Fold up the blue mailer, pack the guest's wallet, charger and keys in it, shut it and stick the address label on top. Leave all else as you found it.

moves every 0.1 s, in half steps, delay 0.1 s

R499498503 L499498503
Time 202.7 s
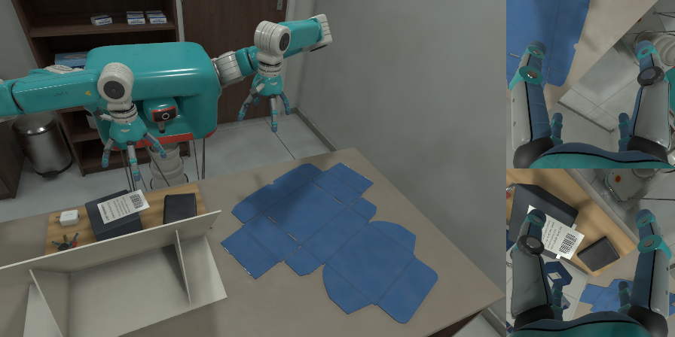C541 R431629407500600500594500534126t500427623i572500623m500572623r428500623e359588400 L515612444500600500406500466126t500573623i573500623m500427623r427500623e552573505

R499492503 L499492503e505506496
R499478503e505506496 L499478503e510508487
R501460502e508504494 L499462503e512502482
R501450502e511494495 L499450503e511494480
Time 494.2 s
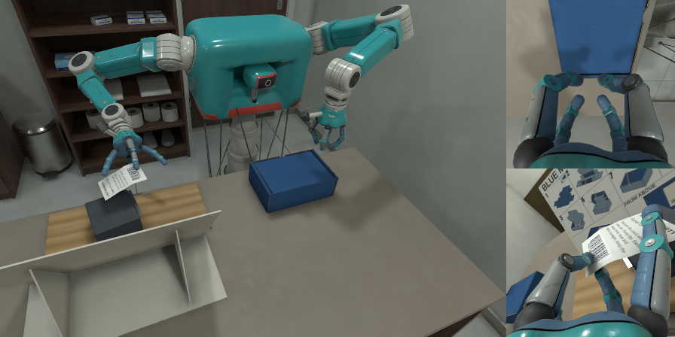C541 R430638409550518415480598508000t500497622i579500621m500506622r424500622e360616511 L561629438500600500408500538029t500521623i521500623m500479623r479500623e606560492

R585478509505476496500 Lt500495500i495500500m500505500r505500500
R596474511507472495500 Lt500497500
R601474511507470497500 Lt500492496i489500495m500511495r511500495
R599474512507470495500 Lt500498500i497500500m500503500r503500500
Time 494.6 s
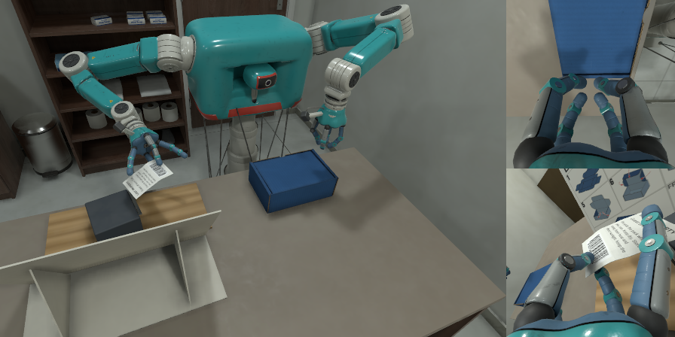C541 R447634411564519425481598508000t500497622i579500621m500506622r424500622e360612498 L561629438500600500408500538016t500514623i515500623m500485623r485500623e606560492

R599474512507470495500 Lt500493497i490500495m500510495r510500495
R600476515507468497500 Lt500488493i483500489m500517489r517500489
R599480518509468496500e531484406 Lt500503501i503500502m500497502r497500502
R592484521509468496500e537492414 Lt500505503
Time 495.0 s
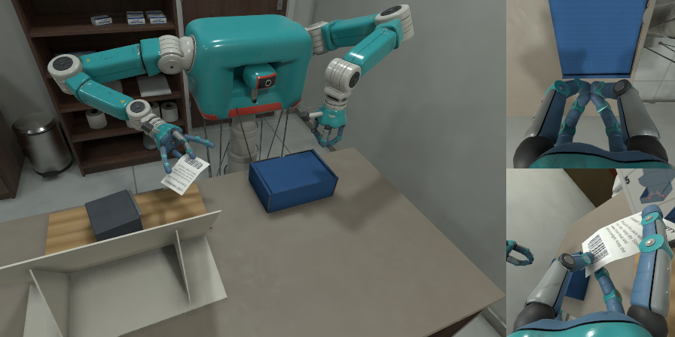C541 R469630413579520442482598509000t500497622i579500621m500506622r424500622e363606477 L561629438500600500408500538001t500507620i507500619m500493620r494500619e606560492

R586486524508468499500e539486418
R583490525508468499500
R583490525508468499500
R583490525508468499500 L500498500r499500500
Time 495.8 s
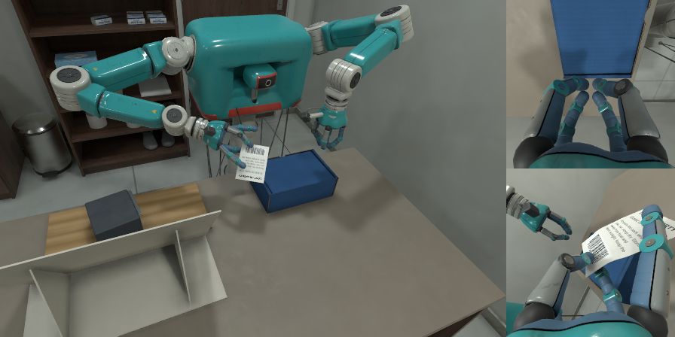C541 R507626425597522488480597514000t500497622i579500621m500506622r424500622e385599442 L562629437500600501408499538011t500513623i512500623m500488623r487500623e606560492

R584510538511458504500 L511506460508500503500
R587514541513454505500 L512508453508500503500
R576524535516460506500 L500518461508500503500
R556532524516472506500 L482526473505500502500
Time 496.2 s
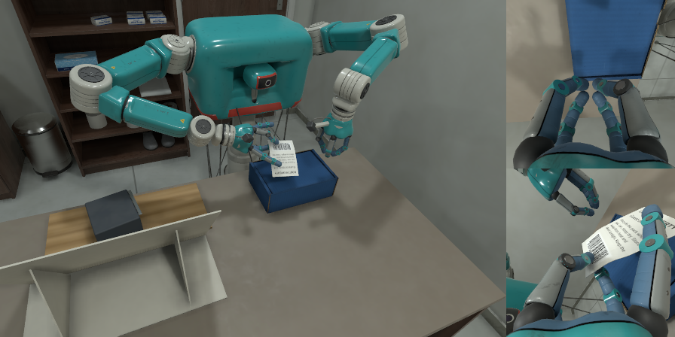C541 R526629433595524521473595515000t500497622i579500621m500506622r424500622e407590427 L564631429497600507408495539011t500513623i512500623m500488623r487500623e602566487

R529536516516486506500 L464532487503500501500
R508536509516498506500 L454534498
R500532509513502505500 L452534505500500500500
R495528513511504504500 L456532508
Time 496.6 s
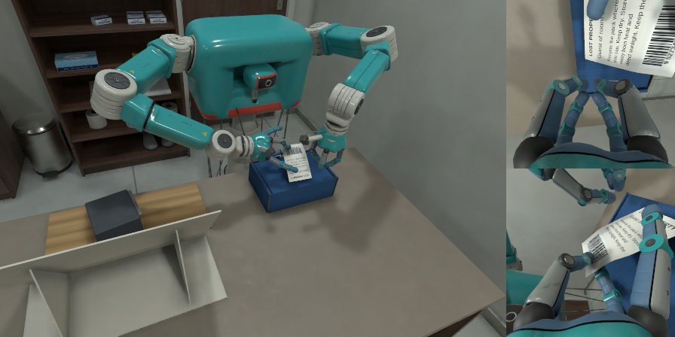C541 R533637437590524536466592522000t500497622i579500621m500506622r424500622e420592423 L558638425496599510408493539011t500513623i512500623m500488623r487500623e595572482

R495520513508504503500e498516501 L463532510
R494514511505502502500e500506500 L469534513
R497508508503500501500e500506500 L478528514
R498502505503500501500e500504500 L488518512
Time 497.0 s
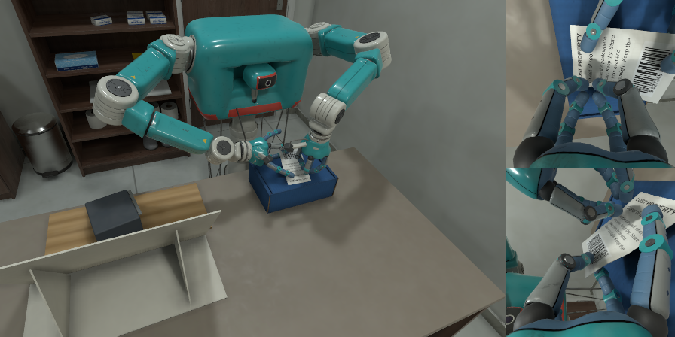C541 R532642439590524536465589529000t500497622i579500621m500506622r424500622e420595423 L550646427496599510408493539011t500513623i512500623m500488623r487500623e591576479

L493510509
hold
L499498503
hold
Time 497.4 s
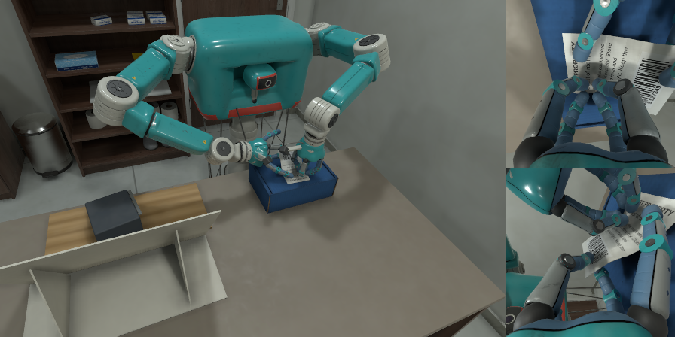C541 R532643440590524536464589530000t500497622i579500621m500506622r424500622e420596423 L548649428496599510408493539011t500513623i512500623m500488623r487500623e591577479

hold
R501498502
L499498503
L501506502
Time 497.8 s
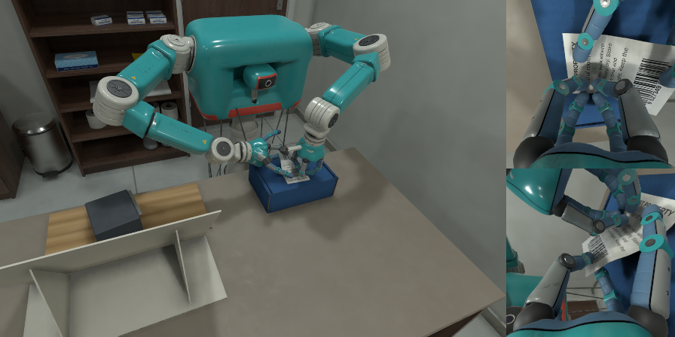C541 R532643440590524536464589530000t500497622i579500621m500506622r424500622e420596423 L548649428496599510408493539011t500513623i512500623m500488623r487500623e591577479

L500512500
L498514501
L499516503
L500516504i503500501m500497501
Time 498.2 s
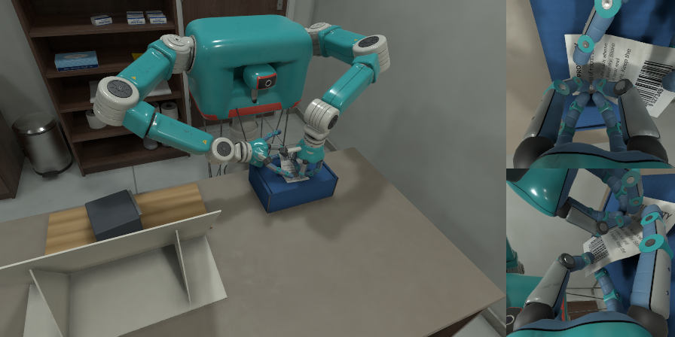C541 R532643440590524536464589530000t500497622i579500621m500506622r424500622e420596423 L548651428496599509408493539010t500513623i511500622m500489622r487500623e591578479

Li504500502m500496502
hold
R498496501 Li505500503m500495503
L502516504i506500503m500494503
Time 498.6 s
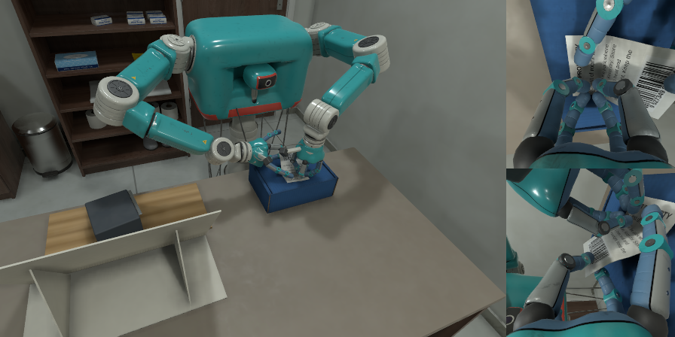C541 R532643440590524536464589530000t500497622i579500621m500506622r424500622e420596423 L548651428496600509408493539009t500512623i510500621m500490621r487500623e591578479

L502518504
L502520504i507500504m500493504
Lm500492504
Lt500501500i508500505
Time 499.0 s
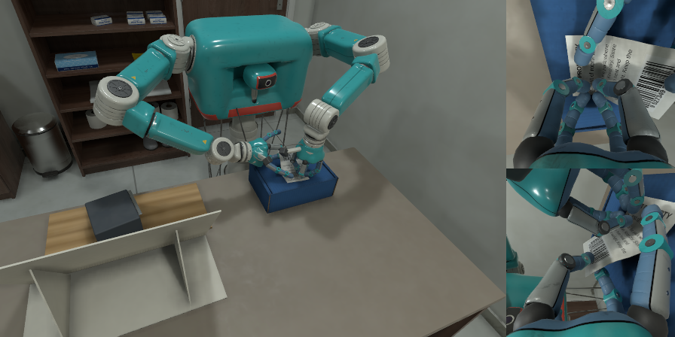C541 R532643440590524536464589530000t500497622i579500621m500506622r424500622e420596423 L548651428496600509408493539009t500512623i510500621m500490621r487500623e591578479

Li509500505m500491505
Lm500490505r500500501
R500498500 Li510500505
Li511500506m500489506
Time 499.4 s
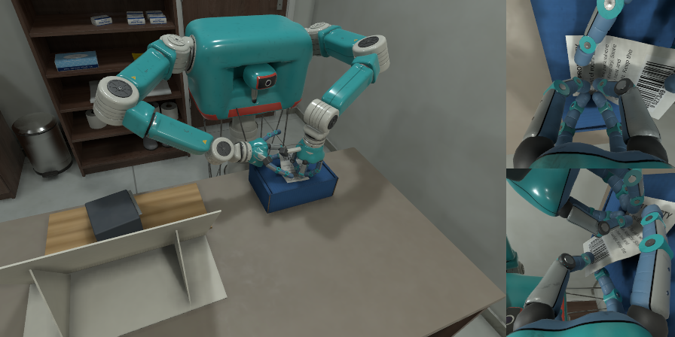C541 R532643440590524536464589530000t500497622i579500621m500506622r424500622e420596423 L548651428496600509408493539010t500513623i510500621m500490621r487500623e591578479

Lt500499500
Li512500506m500488506
Rt500508495i499500500m500486492 Li513500505m500487505
Rt500503498m500495497 Li514500505m500486505
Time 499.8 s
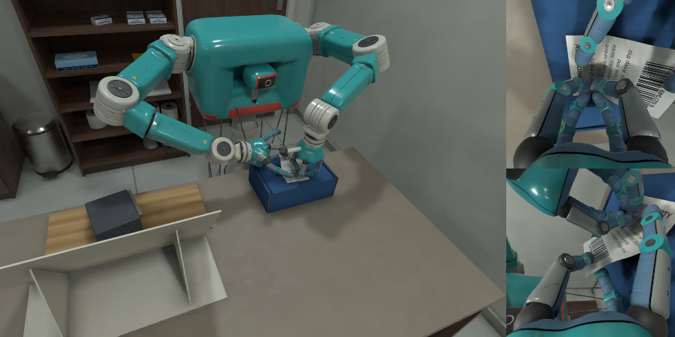C541 R532643440590524536464589530000t500497622i579500621m500506622r424500622e420596423 L548651428496600509408493539009t500513623i510500622m500490622r488500624e591578479

Rt500499500i501500500m500501500 Lr499500500
Rt500497500i501500500m500503500 Li515500506m500485506
Rt500496500m500504500 Li516500506m500484506r499500500
Rt500496500m500504500
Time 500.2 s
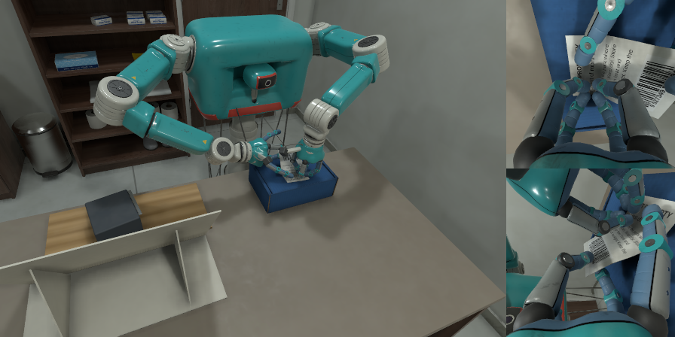C541 R532643440590524536464589530000t500496622i579500621m500508623r424500622e420596423 L548651428496600509408493539009t500512623i510500622m500490622r487500623e591578479

Rt500491500i508500495m500509500r490500495 Li517500506m500483506
Ri509500494m500509500r487500492
Ri510500494m500509500r489500493 Li518500507m500482507
Rt500497501i509500493m500507501r490500493 Li519500507m500481507
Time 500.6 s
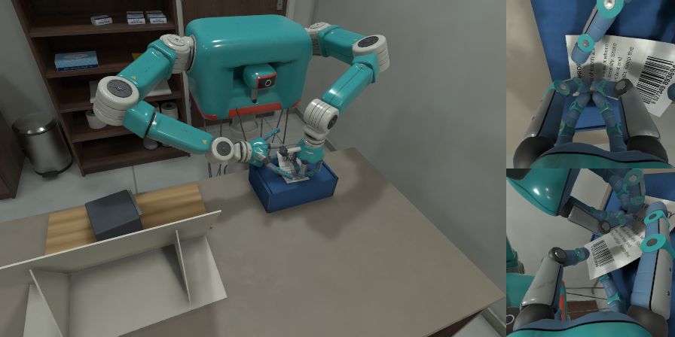C541 R532643440590524536464589530014t500487622i584500618m500515622r416500618e420596423 L548651428496600508408493539009t500512623i510500622m500490622r487500623e591578479

Ri509500493r491500494
Rm500502501r494500495 Li520500507m500480507
Rr497500497 Li521500507m500479507
Rm500499500r497500497
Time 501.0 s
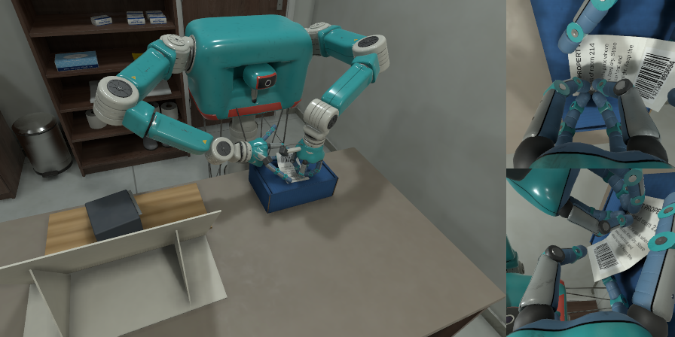C541 R532643440590524536464589530023t500484623i595500610m500521623r406500611e420596423 L548651428496600508408493539009t500512623i510500622m500490622r487500623e591578479

Rm500498500r497500497 Li522500507m500478507
Rm500497500
Rm500497500 Li523500508m500477508
Rm500497500 Li524500508m500477508
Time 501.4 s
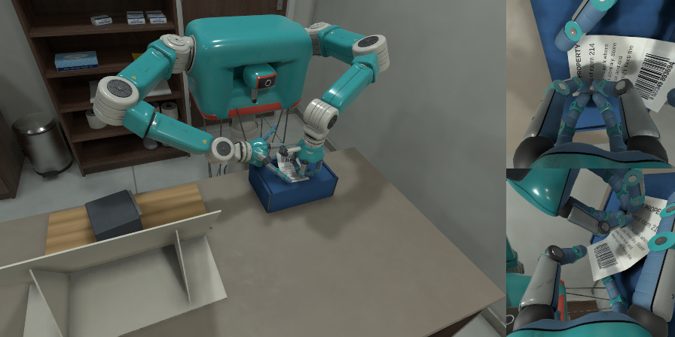C541 R532643440590524536464589530022t500484623i596500609m500520623r407500611e420596423 L548651428496600508408493539009t500512623i510500622m500490622r487500623e591578479

Lm500476508
Rm500498500 Li524500507m500476507
hold
R501500497
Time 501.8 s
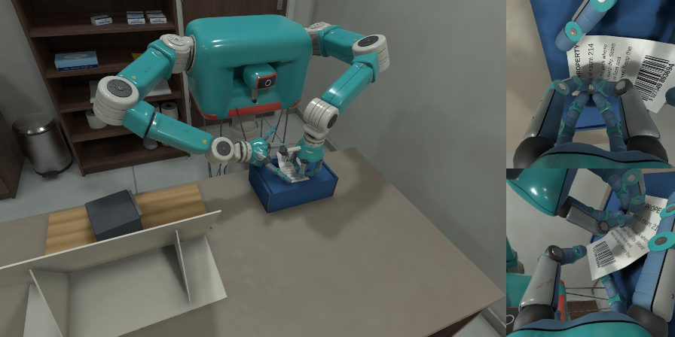C541 R532643440590524536464589530019t500484623i596500609m500517623r407500611e420596423 L548650428496600508408493539011t500512623i512500623m500488623r487500623e591578479

R503500497
Lm500476506
Li524500506
hold
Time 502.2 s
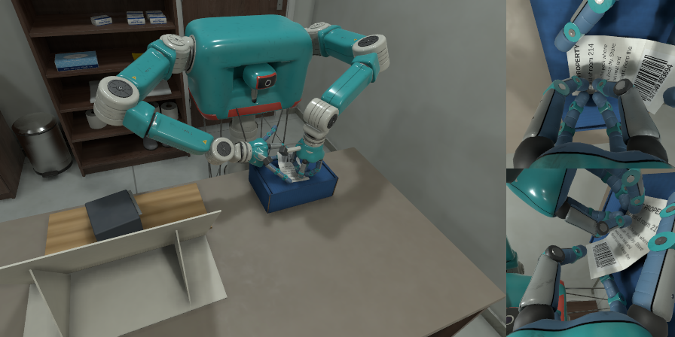C541 R532643440590524536464589530018t500484623i596500609m500516623r407500611e420596423 L548650428496600508408493539011t500512623i512500623m500488623r487500623e591578479

hold
R497498503m500501499
R496498511
R495498513
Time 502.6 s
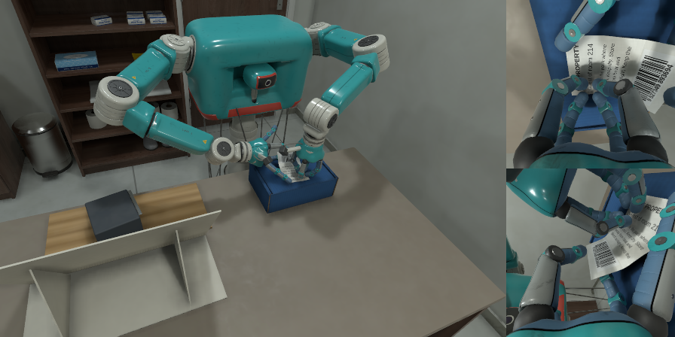C541 R532643440590524536464589530019t500484623i596500609m500516623r407500611e420596423 L548650428496600508408493539013t500512623i513500623m500486623r487500623e591578479

R494496516 Li522500506
R490494522
R487494530m500497499 L503524503m500478506
R488498527m500497500
